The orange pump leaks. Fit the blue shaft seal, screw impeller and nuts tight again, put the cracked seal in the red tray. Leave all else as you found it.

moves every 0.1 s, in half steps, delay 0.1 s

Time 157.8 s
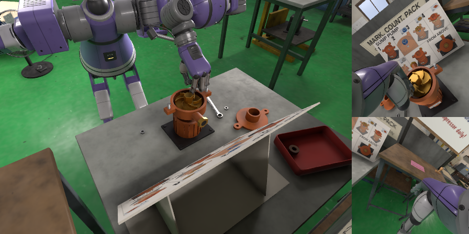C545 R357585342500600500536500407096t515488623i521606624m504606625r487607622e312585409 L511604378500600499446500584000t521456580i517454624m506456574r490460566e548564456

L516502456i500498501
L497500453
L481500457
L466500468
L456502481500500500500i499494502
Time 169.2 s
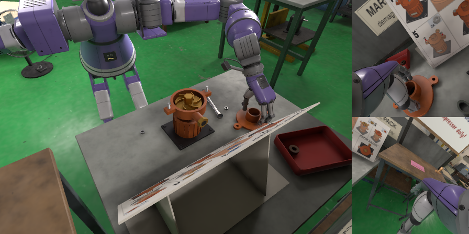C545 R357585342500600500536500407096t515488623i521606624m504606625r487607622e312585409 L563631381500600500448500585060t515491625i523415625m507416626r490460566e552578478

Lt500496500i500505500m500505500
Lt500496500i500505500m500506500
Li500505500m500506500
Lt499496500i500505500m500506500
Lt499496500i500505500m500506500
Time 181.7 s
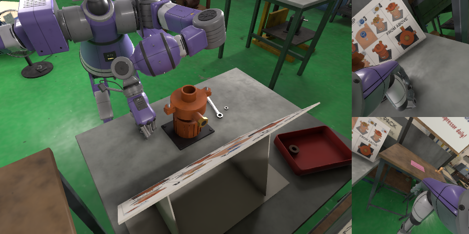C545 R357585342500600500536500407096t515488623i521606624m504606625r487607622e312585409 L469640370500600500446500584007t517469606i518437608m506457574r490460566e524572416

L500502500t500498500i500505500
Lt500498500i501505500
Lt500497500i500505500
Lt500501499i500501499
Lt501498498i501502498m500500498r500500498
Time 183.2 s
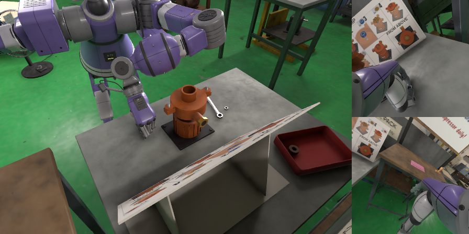C545 R357585342500600500536500407096t515488623i521606624m504606625r487607622e312585409 L469640370500600500446500584001t518466606i519442608m506456566r490459558e524573416

L500486500
L500480500m500499498r500499498
L500466500
Re500502500 L500448500e504466509
L500426500e505452514
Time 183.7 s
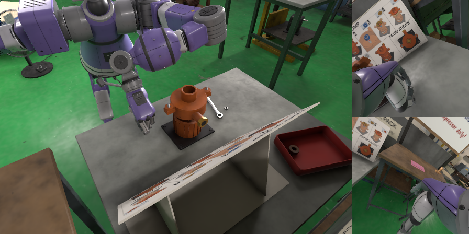C545 R357585342500600500536500407096t515488623i521606624m504606625r487607622e312585409 L469634370500600500446500584002t518466606i519442608m506456563r490458556e525570417

L500408500e501446516
L500400500e501444519
L504398499501496502500e500446522
L517404496501476502500
L530418491502456499500
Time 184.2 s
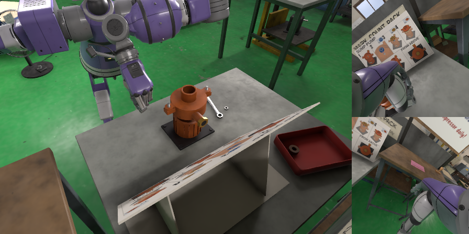C545 R357585342500600500536500407096t515488623i521606624m504606625r487607622e312585409 L470609369500600500443500582002t518466606i519442608m506455563r490458556e525556421

L540442488502440499500
L545470489500432500500e474476491
L547486487499430498500e469466494
L547492487501430497500e471472493
L547494487502430499500e471474493
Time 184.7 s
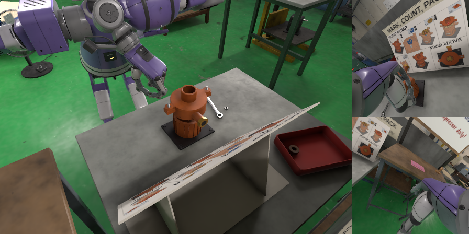C545 R357585342500600500536500407096t515488623i521606624m504606625r487607622e312585409 L482597366500600500407500537002t517466606i519442608m506455563r490458556e519547421

L547500487500432500500e473480492
L541508489499442498500e476486492
L532516493499454498500e482494491
L517518496500476500500e490500492
L506518498e498506494
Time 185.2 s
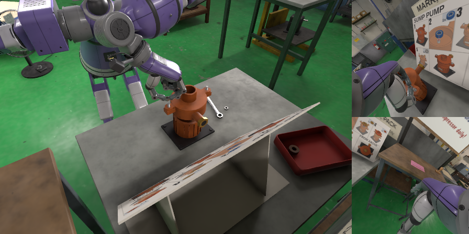C545 R357585342500600500536500407096t515488623i521606624m504606625r487607622e312585409 L492599364500600500401500484002t517466606i519442608m506455563r490458556e513543419

L500514500
L500508500499500498500
L500508500
L497508499
L497508499
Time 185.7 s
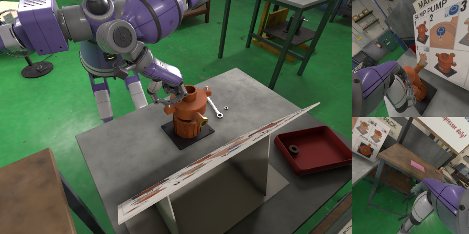C545 R357585342500600500536500407096t515488623i521606624m504606625r487607622e312585409 L493602364500600500401500483002t517466606i519442608m506455563r490458556e513544418

L500508500
hold
hold
L500502500500520500500
L502502499500544500500
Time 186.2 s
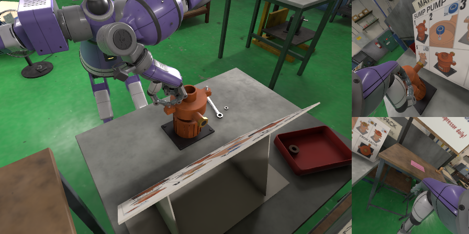C545 R357585342500600500536500407096t515488623i521606624m504606625r487607622e312585409 L492603364500600500401500485002t517466606i519442608m506455563r490458556e513544417

L502502499501574502500
L503502498501602502500e563498557
L502502499500616500500e581522566
L501502497500618500500e591562564
L501502497500616500500
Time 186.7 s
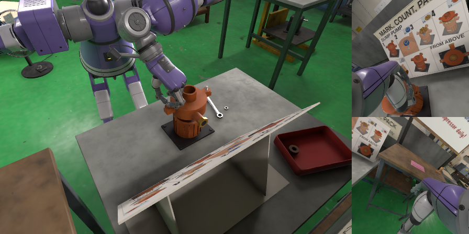C545 R357585342500600500536500407096t515488623i521606624m504606625r487607622e312585409 L493603363500600500422500563002t517466606i519442608m506455563r490458556e526546429

L501502497500616500500
L501502497500612500500t502495498r500499500
L499502498498610501500
L499502498498602501500e524534532
L499502498501598502500
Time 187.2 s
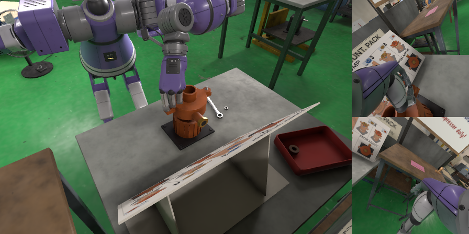C545 R357585342500600500536500407096t515488623i521606624m504606625r487607622e312585409 L493603363501600500507500600002t518466606i519442608m506455563r490457556e543561445

L499502498501570502500t500497499i500504498
L499500498498514501500t500499500i500501500
L500500500500460500500t500501500i500499500
L501500502500426500500t500502500i500498500
L499502503500410500500t500503501i500497500
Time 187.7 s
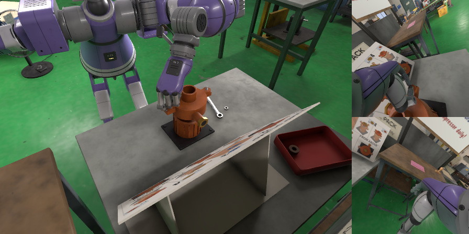C545 R357585342500600500536500407096t515488623i521606624m504606625r487607622e312585409 L493603362500600500533500594003t518467606i519442608m506455563r490457556e544564446

L499500503500396500500t500503501i500497500e476472465
L501498502500386500500t500503500i500496500
L501498502500382500500t500501499
L499500503499382498500t500496500i500503500m500501511r500503510e435466421
L498500501501384497500t500495500i500505500
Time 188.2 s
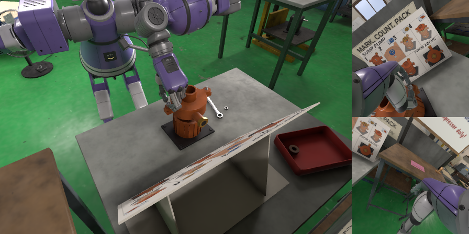C545 R357585342500600500536500407096t515488623i521606624m504606625r487607622e312585409 L493603363499600500438499579009t518470606i519437608m506456563r490457556e537556435

L498500501502382499500i500505500e419468427
L497502502502384499500t500501500i500505500r500500503e412454441
L498504504503396498500t500501499i500502499e412450456
L498500501501452497500t500498498i500503497m500500499r500500499
L500498500499518498500t501495497i501505496m500500497r500500497e502482513
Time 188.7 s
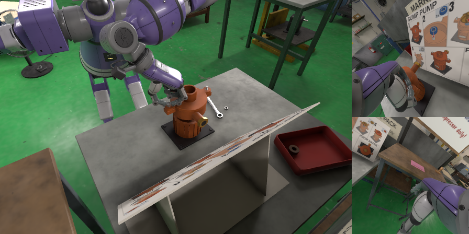C545 R357585342500600500536500407096t515488623i521606624m504606625r487607622e312585409 L492604364500600500400500490004t517468606i518442608m506457574r490460566e515546418

L503500501500570500500i501505497
L502500499501602502500t500497499i500503499m500500497r500500497
L502500499501614502500i501504498m500500497r500500497e584528564
L502500499500618500500i501505498m500500497r500500497e589550568
L501500497498618501500t500496498i501505497m500500497r500499497
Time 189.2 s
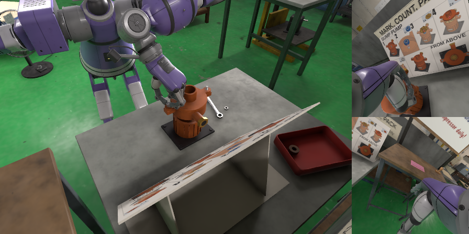C545 R357585342500600500536500407096t515488623i521606624m504606625r487607622e312585409 L493604363500600501422499562002t518466606i518442608m506456569r490460561e526546428

L501500497498618501500t500495498i501507497m500500497r500499497
L501500497498612501500m500500497e554546565
L499500498498606501500m500500497r500499498
L499500498498600501500m500500497r500499498
L499500498500598500500
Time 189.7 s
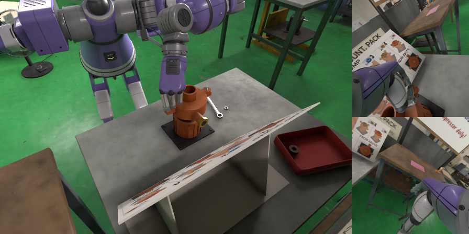C545 R357585342500600500536500407096t515488623i521606624m504606625r487607622e312585409 L493604363500600501514499599002t518466606i518442608m506456565r490458557e543559445

L499500498498576501500t500497498i501504498m500499499
L502498499499520503500t500499500i500501500m500500501r500500501
L503498501500464500500t500501500i500499500r500501501
L501498502500428500500t500502500i500498500
L499500503500408500500t500503500i500497500m500500501e490478490
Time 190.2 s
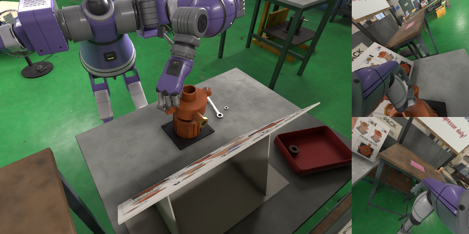C545 R357585342500600500536500407096t515488623i521606624m504606625r487607622e312585409 L493603362500600500535499594003t518467606i518441608m506456564r490458557e544564446

L501500502500396500500t500503500i500497500
L501500502500388500500i499497500
L498500501499384498500i499497499r500500501
L498498501499382498500t500498500i500503499m500500509r500501509e435464421
L498498501501382497500t500495500i501505500
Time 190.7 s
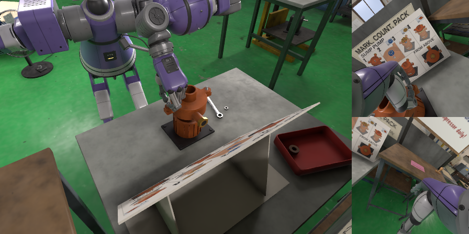C545 R357585342500600500536500407096t515488623i521606624m504606625r487607622e312585409 L493603363499600500440499580008t518470606i518437608m506456565r490459558e537556436

L499500503502384499500e422472427
L497504502502386499500t500496500i501505500e415456442
L498504504503394498500t500501499i500501499e414452455
L499502503502444499500t500499498i500503498m500500499r500500499e448464480
L500500500500510500500t501497498i501504497m500500497r500500497
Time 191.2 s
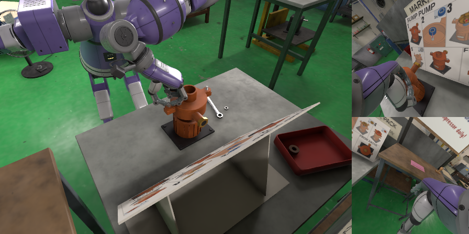C545 R357585342500600500536500407096t515488623i521606624m504606625r487607622e312585409 L492603364500600500400500491003t517467606i519442608m506456574r490460566e516546419

L502500499500566500500i501504498
L502500499500600500500m500500497r500500497
L502502499500614500500t500497499m500500497r500500497
L502502499500614500500m500500497r500500497e586546567
L501502497500616500500t500496498i501505498m500500497
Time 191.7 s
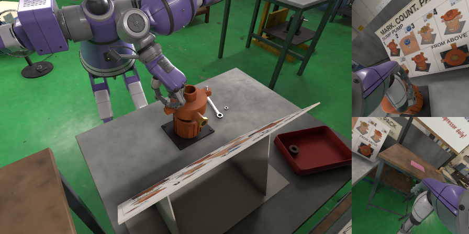C545 R357585342500600500536500407096t515488623i521606624m504606625r487607622e312585409 L493604363500600501421500561002t518466606i519442607m507456569r490460561e526545428

L501502497498616501500m500500497r500499497
L501502497499612503500t500495498i501506497m500500497e555546567
L499502498501608502500i500506497m500500497r500499498
L499500498500600500500m500500497r500499498
L499500498499598503500m500499498
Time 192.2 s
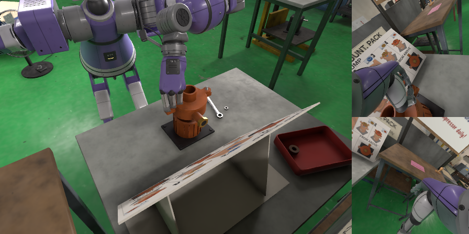C545 R357585342500600500536500407096t515488623i521606624m504606625r487607622e312585409 L493604363501600501513499599002t518466606i518442608m507456565r490459558e542558445

L499500498499584503500
L499500498498548501500m500499499r500499499
hold
L500502500500502500500t500496498
Lt500498498i501503498r500499500
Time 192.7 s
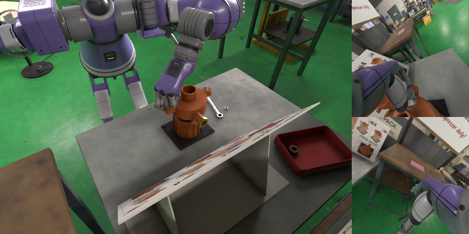C545 R357585342500600500536500407096t515488623i521606624m504606625r487607622e312585409 L493603362500600500558500581002t518466606i518442608m507455563r490457556e544565445

Lt500499499i501502499m500500502r500500501
L500500500500494500500i500502499m500500501
L500500500500476500500t500499500i500501500r500501500
L500498500500454500500t500501500i500499500m500500499r500500499
L501498502500430500500t500502500
L501500502500412500500t500503501i499498500
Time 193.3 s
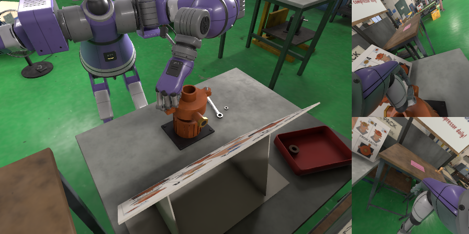C545 R357585342500600500536500407096t515488623i521606624m504606625r487607622e312585409 L493603362500600500542500591003t518466606i518442608m507455563r490458556e544564446

L501500502500398500500t500503500i499497500e478476467
L501500502500388500500i499496500
L498500501500384500500
L498498501499382498500t499498500i500502500m500501511r500503511e435462421
L498498501499384498500t500495500i501505500
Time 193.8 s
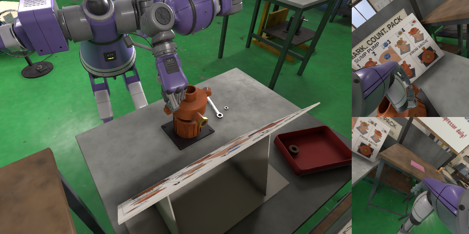C545 R357585342500600500536500407096t515488623i521606624m504606625r487607622e312585409 L493604363499600501450499587008t518470606i518437608m507455563r490457556e537557436

L498500504502384499500e422470427
L497502502503384501500t500497500i501505500e411456437
L498504504503388498500t500501500i500501500e410450452
Lt500499499i500502499r500499499e445464479
L500500500500506500500t501497498i501504497m500500497r500500497
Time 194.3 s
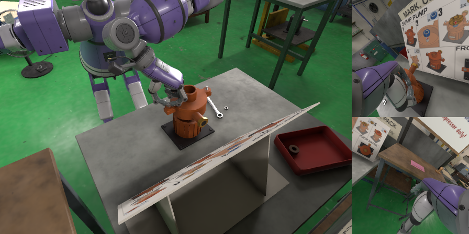C545 R357585342500600500536500407096t515488623i521606624m504606625r487607622e312585409 L493604364500600500400500497002t517467606i519442608m507456574r490460566e516546419

L502500499500562500500t501496498
L502500499500598500500t500499499i500502499m500500497r500500497
L503500498500614500500t500497499i500504499m500500497r500500497
L502500496498616501500t500496498i500505498m500500497r500500497e588542569
L501502497499618503500m500500497r500499497
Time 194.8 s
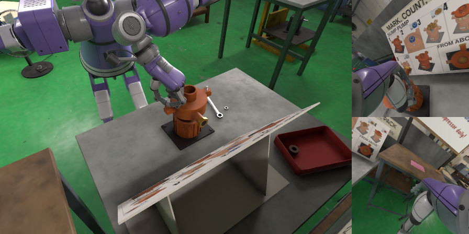C545 R357585342500600500536500407096t515488623i521606624m504606625r487607622e312585409 L493604363500600501414500550002t518466606i518442608m507456570r490460562e525545428

L501502497501616502500t500495498i501506497m500500497r500499497
L501502497500610500500m500500497r500499497
L499502498498606501500m500500497e540540552
L499502498499600503500m500500497r500499498
L499502498499598503500
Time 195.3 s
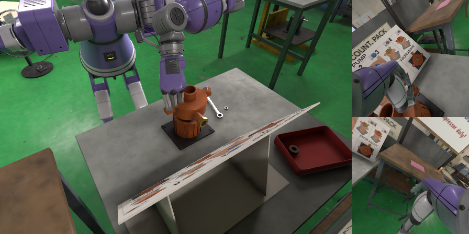C545 R357585342500600500536500407096t515488623i521606624m504606625r487607622e312585409 L493604363501600501502499600002t518466606i518442608m507456565r490459557e542558444

L499500498499582503500t501496499i501505498
L499500498498530501500t500499499i500501499m500500501r500500501
L500498500500476500500t500501500i500499500r500501501
L501500502500434500500t500501500i500498500
L501500502500412500500t500503501i500498500e492482491
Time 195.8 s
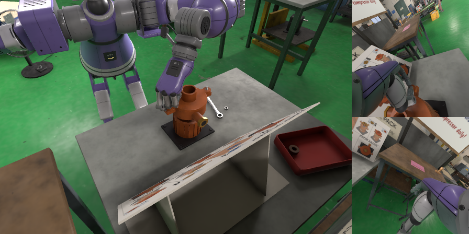C545 R357585342500600500536500407096t515488623i521606624m504606625r487607622e312585409 L493603362500600500544500590002t518466606i518442608m507456564r490458557e544563446

L501500502500398500500t500504501i500497500
L501498502500388500500t500504500i499496500
L498498501500384500500t500501500
L498500501499382498500t500498500i500501500m499501510r500501508
L501500502501384497500t500495500i501505500r500501509e429472420
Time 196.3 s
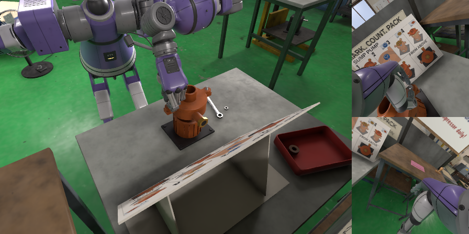C545 R357585342500600500536500407096t515488623i521606624m504606625r487607622e312585409 L493603363499600500452499588009t517471606i518437608m507456564r490459557e537556437

L499500503502382499500t500495500e422472425
L497500502502386499500t500496500i501505500e413460436
L498504504503386498500t500502500i500506500e406450447
L499504503501432497500t500501499i500502499e441460477
L500500500499498498500t500499498i500503497m500499498r500499498
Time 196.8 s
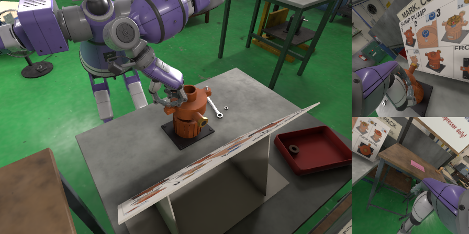C545 R357585342500600500536500407096t515488623i521606624m504606625r487607622e312585409 L493604364499600500400499499002t517467607i519442609m506457574r490460566e517547419

L500500500500556500500t501495497i501504496m501500497r500500497
L502500499500594500500t501497499i501503498
L502500499500614500500m500500497r500500497
L502500499500618500500i501504498m500500497r500500497e588542569
L501500497501616502500t500498499i501505498m500500497
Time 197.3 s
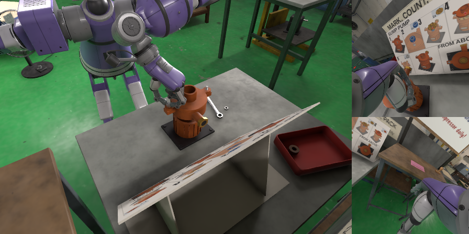C545 R357585342500600500536500407096t515488623i521606624m504606625r487607622e312585409 L493604363500600500413500549001t518466606i519442608m507457571r490460563e525545427

L501500497501616502500t500497498i501506497m500500497r500499497
L501500497498612501500m500500497r500499497
L499500498498604501500m500500497e540540552
L499500498499600503500t500495498i501508497m500500497r500499498
L499500498499598503500r500499498
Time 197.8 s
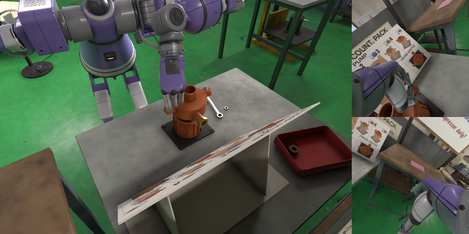C545 R357585342500600500536500407096t515488623i521606624m504606625r487607622e312585409 L493604363501600501500499600001t518466606i519442608m506457566r490459558e542558444

L499500498498586501500t500496499i501506498r500499499
L499500498498536501500t500499499i500502499m500500501r500501500
L500498500501480502500t500500499i500499499r500501501
L501500502500436500500t500501499i500498499
L501502502500414500500t500503500i500497499r500500501
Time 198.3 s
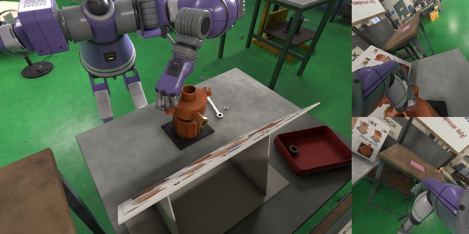C545 R357585342500600500536500407096t515488623i521606624m504606625r487607622e312585409 L493603362500600500545500589001t518466606i519442608m506457565r490459557e544564446

L501500502500400500500t501504500i500497500e483484471
L501498502500392500500t500504500i499496500
L498500501500384500500t500501500e452464433
L499500503499382498500t499500501i499500500m500500507r500501506
L499498503501382497500t500496501i500505500m500500509r500501508e429468420
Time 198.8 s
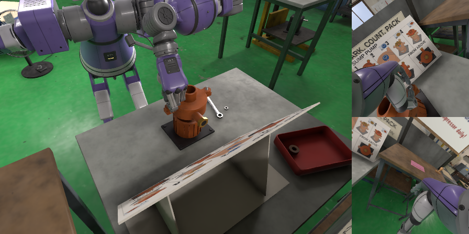C545 R357585342500600500536500407096t515488623i521606624m504606625r487607622e312585409 L493604363499600501455499589008t518471605i518437608m506457565r490459558e538557437

L498500501502384499500t500496501e421472423
L497500502502382499500t500496500i501505500e411458432
L498504504503386498500t500497500i501505500e409450448
L498502504501412497500i500500499e429462466
L498500501499460498500t500500499i500501499
